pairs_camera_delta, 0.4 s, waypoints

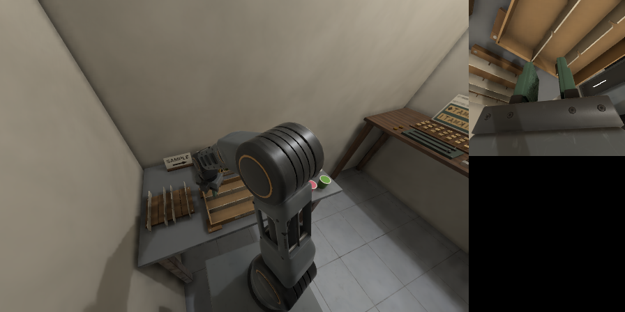R -97 146 661, 1 71 70, 93 26 -27, 30. Camera 662, 0 -72 -70

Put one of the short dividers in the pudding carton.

position x=-75 y=+0 z=+5 rotation rx=-0.3 ry=-19.1 rz=-18.1
